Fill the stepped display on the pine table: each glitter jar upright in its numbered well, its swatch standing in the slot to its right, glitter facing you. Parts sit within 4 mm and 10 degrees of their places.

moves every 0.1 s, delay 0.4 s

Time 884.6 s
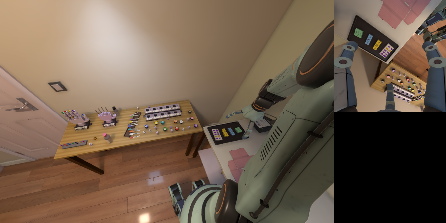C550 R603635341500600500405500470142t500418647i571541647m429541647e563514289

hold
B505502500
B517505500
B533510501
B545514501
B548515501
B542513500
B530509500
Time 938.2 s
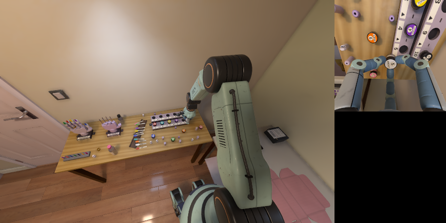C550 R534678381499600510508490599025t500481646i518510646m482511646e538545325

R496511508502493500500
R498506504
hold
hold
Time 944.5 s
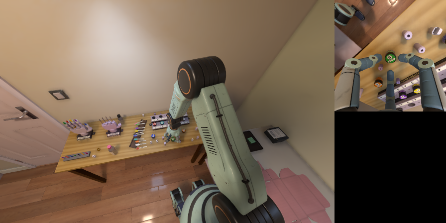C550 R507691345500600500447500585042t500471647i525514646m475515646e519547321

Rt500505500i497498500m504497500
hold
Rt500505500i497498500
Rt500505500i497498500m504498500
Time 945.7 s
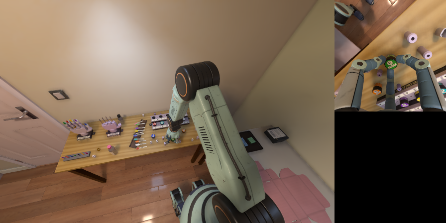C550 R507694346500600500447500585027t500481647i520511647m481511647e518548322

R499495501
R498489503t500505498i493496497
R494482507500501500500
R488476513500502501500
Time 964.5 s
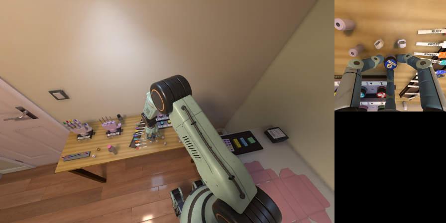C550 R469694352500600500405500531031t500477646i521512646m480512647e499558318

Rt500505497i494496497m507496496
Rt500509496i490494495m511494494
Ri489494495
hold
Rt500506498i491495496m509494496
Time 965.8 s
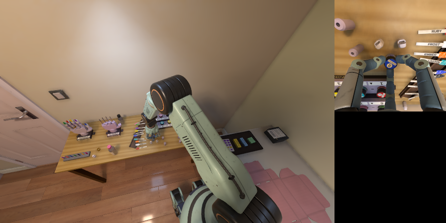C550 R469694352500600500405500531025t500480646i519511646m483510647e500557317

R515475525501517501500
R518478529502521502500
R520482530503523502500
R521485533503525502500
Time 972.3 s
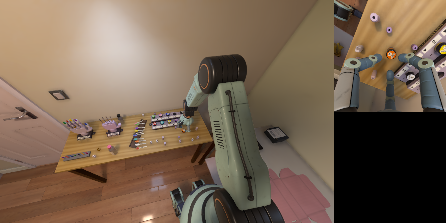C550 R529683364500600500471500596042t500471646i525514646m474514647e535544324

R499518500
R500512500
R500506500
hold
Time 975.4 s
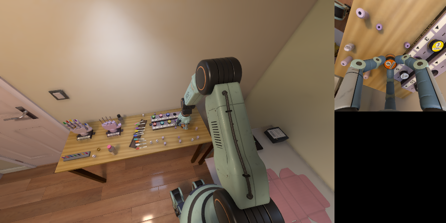C550 R525682372499600503473497596024t500480646i517510646m482510646e533545324

R486494533504503501500
R486499534504503501500
R486507531503502501500
R488512525503501501500i489495496m510493495
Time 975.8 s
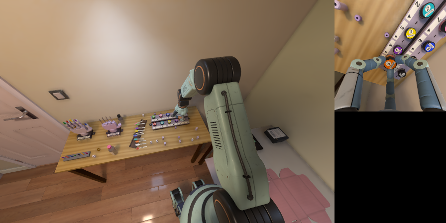C550 R519675386498600508476492597024t500480646i517510646m482510646e531546325

R492512517
R496509509
R498505504
R500502501501500500500
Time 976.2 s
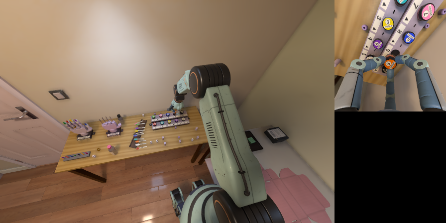C550 R513677399497599512479487597024t500480646i517510646m482510646e529555329

hold
hold
R500503500
R500506500
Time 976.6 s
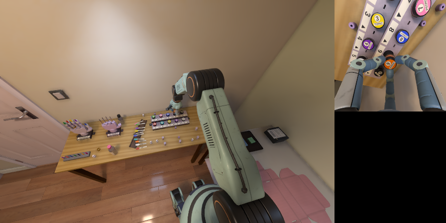C550 R511679401497599513479486597024t500480646i517510646m482510646e528558331

R500507500i490495495m511495495
R500506499
R500505498
R500504498
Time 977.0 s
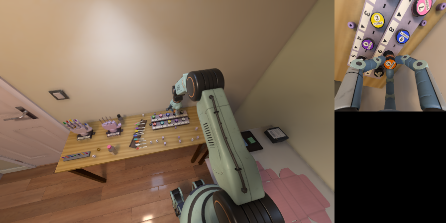C550 R511681401497599514479486597024t500480646i517510646m482510646e528559331

R500504499499501500500
R500504500497501499500
R500504501494500499500
R500504503493499498500
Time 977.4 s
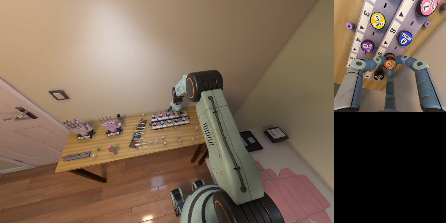C550 R512683401497599514479486597024t500480646i517510646m482510646e528560331

R500503503493500498500
R499503502493500499500
hold
R500500501
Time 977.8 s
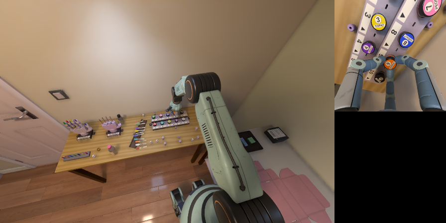C550 R512685401499600506479493598024t500480646i517510646m482510646e527565333

hold
hold
Rt500506498i492496497m508496497
Rt500502499i497499499m503499499
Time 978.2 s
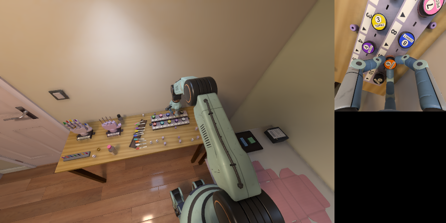C550 R511685401500600500479500598024t500480646i517510646m482510646e527569335

Rt500499500i501501500m499501500
Rt500497500i503502500m497501500
Rt500496500i503502500m497502500
hold
Ri502501500
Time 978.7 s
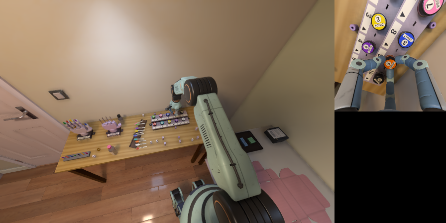C550 R511685401499600500479500598026t500479646i518511647m481511647e527569335

Rt500499500i502501500
hold
R500496500i501500500
R500491499
R501482494
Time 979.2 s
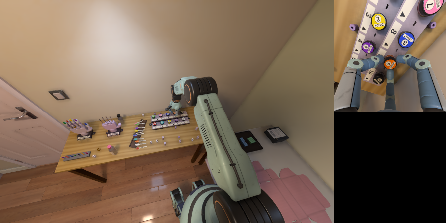C550 R511685401499600500479500598034t500475646i521513647m478513647e527569335

R502473489
R504467481
R505464475
R506463472
R506464470
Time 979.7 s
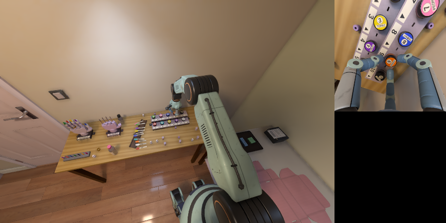C550 R512680400499600501479499598035t500475646i522513647m478513647e528562332

R506464469
R505464469
R505464470
R506464471
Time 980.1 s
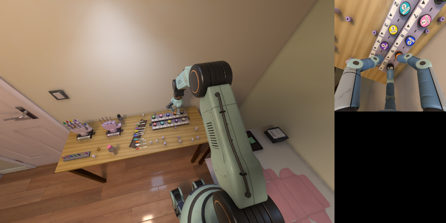C550 R514664389499600501479499598035t500475646i522513647m478513647e530543322

R506465471
R505469473
R504477480
R502485487
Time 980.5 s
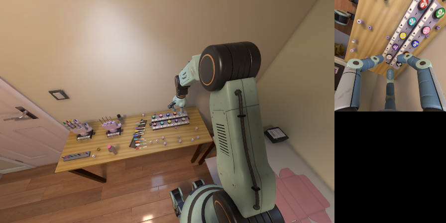C550 R516651377499600501479499598035t500475646i522513647m478513647e532531312

R501492494
hold
hold
hold
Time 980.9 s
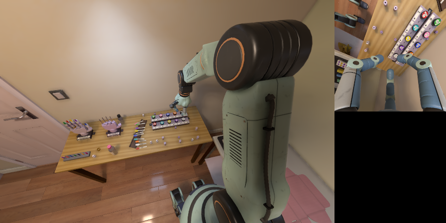C550 R519637366499600501479499598035t500475646i522513647m478513647e535519298

hold
B500503500
B501507500
B501510500
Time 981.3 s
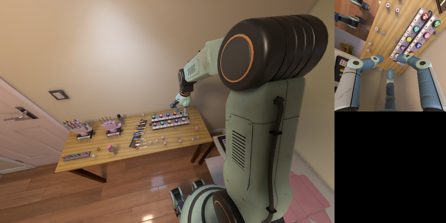C550 R519635365499600500479500598035t500475646i522513647m478513647e535519298

B502513500
B502516500
B503519500
B503522500
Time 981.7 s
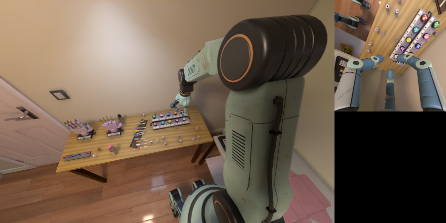C550 R519635365499600500479500598035t500475646i522513647m478513647e535519298

B503525500
B504527500
B504530500
B504532500
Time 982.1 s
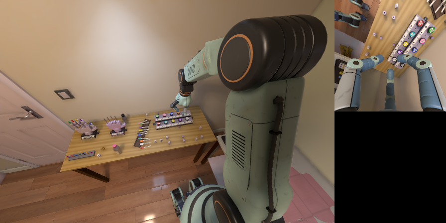C550 R519635365499600500479500598035t500475646i522513647m478513647e535519298

B505534500
B505535500
B505537501
B505538501
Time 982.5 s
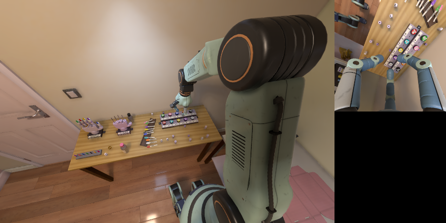C550 R519635365499600500479500598035t500475646i522513647m478513647e535519298

B505539500
B505539500
B506539500
B506539500
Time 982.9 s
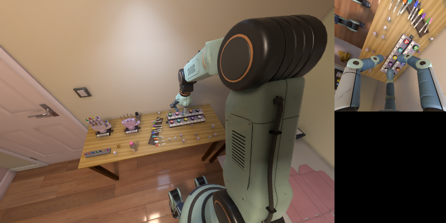C550 R519635365499600500479500598035t500475646i522513647m478513647e535519298

B505539500
B505539500
B505537500
B505536500
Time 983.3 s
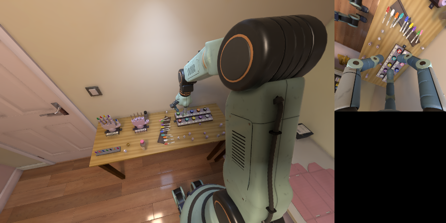C550 R519635365500600500479500598035t500475646i522513647m478513647e535519298

B505535500
B505533500
B504531500
B504529500
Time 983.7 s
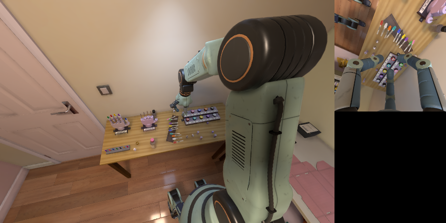C550 R519635365499600500479500598035t500475646i522513647m478513647e535519298

B504526500
B503524501
B503521501
B502518500
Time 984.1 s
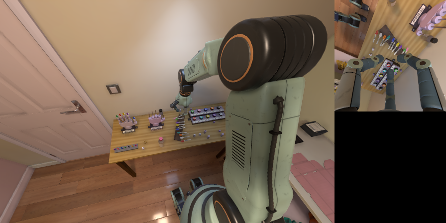C550 R519635365500600500479500598035t500475646i522513647m478513647e535519298

B502515499
B502511500
B501508500
B500505500
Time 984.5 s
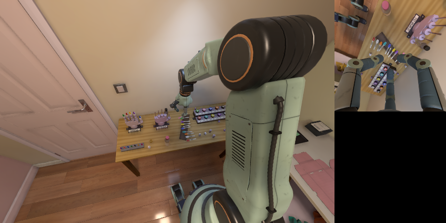C550 R519635365500600500479500598035t500475646i522513647m478513647e535519298

hold
hold
hold
hold
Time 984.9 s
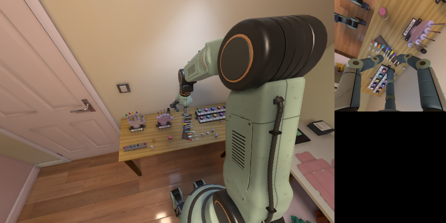C550 R519635365500600500479500598035t500475646i522513647m478513647e535519298

hold
hold
R500504500e500504500
R500510499e500510499
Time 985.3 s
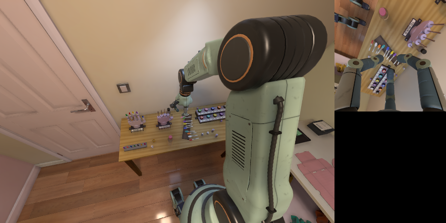C550 R519635365499600500479500598035t500475646i522513647m478513647e535519298

R500515499e500516499
R500518499e500520499
R500523500e500523500
R500524501e500523501
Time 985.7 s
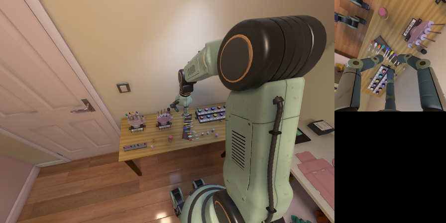C550 R519636364500600500479500598035t500475646i522513647m478513647e535519298

R500522501e500522501
R500520500e500520500
R500520500e500520500
R500519500e500520500
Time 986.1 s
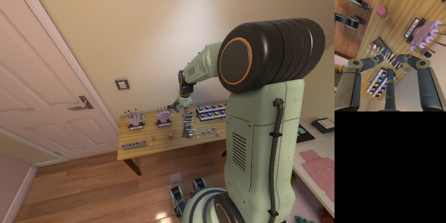C550 R519637364500600500479500598035t500475646i522513647m478513647e535520298

R500519500e500520500
R500520500e500520501
R500521501e500520501
R500521501e499520501
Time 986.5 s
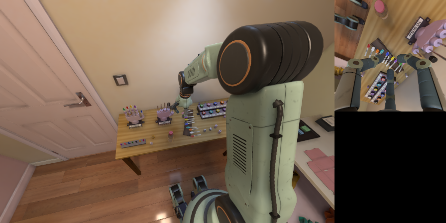C550 R519638363499600500479500598035t500475646i522513647m478513647e535521297

R500521500e499520501
R500520500e500520501
R500519500e500520500
R500520500e499521501
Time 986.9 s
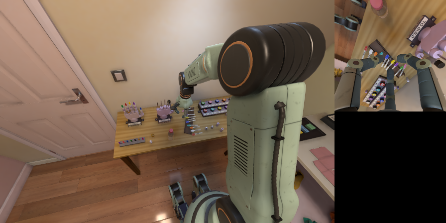C550 R520638363499600500479500598035t500475646i522513647m478513647e535521296

R500521501e499521501
R500521501e499521501
R500520500e499520500
R500519499e499520499
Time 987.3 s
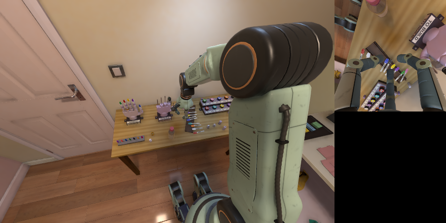C550 R520638360499600500479500598035t500475646i522513647m478513647e536520294

R500515500e500518497
R500511500e500514497
Re500506498
R500501499
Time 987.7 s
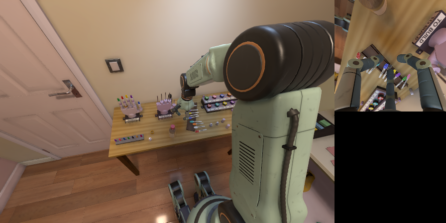C550 R521636358499600500479500598035t500475646i522513647m478513647e537519291

hold
hold
hold
R500496502501498500500
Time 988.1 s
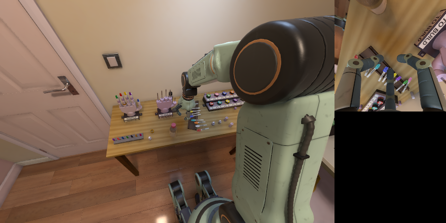C550 R522634356499600500479499598035t500475646i522513647m478513647e537517289

R501491503501495499500t500505500i495497500m505497500
R503484507502489498500t500511500i490494500m510494500
R505480513503482497500t500507501i494497500m505497500
R508481518502475495500t500504499i494497498m506497498
R509484524502471494500t500503500i496498500m504498500
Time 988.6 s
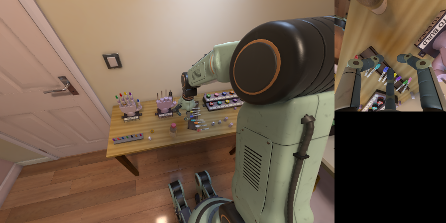C550 R522633356500600501477499597035t500475646i522513647m478513647e537517288

R510489527501470493500t500503499i496497499m504498499
R511492528499470492500t500506498i493496497m507496497
R511497529498471491500t500501500i498499499m502499499
R512500530498470491500t500503499i496498498m504497498
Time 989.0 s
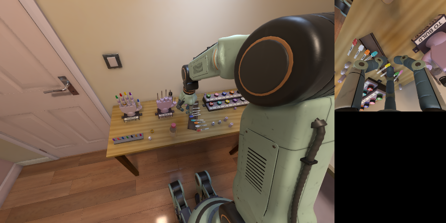C550 R524625363504600505449498586017t500483646i514508646m486508646e538517288

R512502529497471492500t500499501i501501501m499501501
R511504529496471491500t500503499i497498499m503498499
R511508529495471491500t500498501i503502502m497502502
R510512527493472491500
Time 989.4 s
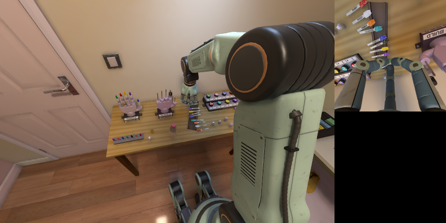C550 R529622375513599507417507556006t500488645i509505645m491505645e537522295

R509515523493475491500
R507518520493477492500i502501501
R505516514495484494500
R504512508497491497500
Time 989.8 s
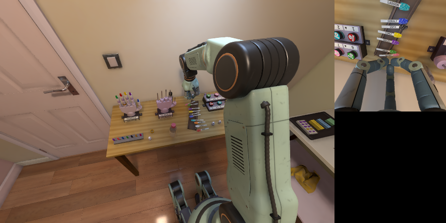C550 R534624388522597508403521514006t500488646i509505645m491505645e536531306

R501506503499496499500
hold
R500500500
R500500500500500500500
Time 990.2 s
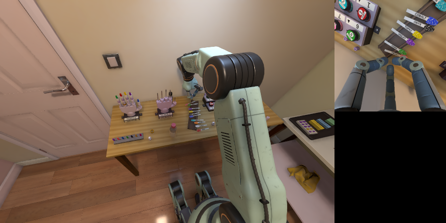C550 R537631395530595506406530484011t500486646i511507646m489507646e534539312

R501501499
R501504497
R503507493500501500500
R505513488500502500500
